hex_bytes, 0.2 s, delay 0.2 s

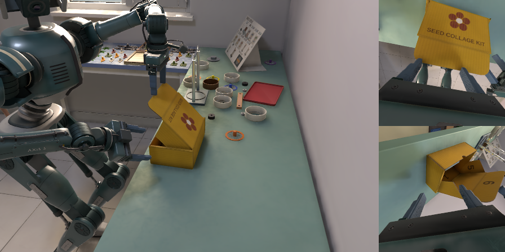R -144 532 782, 68 48 55, -24 -57 79, 82. L -109 421 980, -3 100 1, -21 0 -98, 94. Base. Camera 1415, 0 51 86, 100 0 0

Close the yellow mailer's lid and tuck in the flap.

75E79F88566686C83E403800800800800800800263800800800
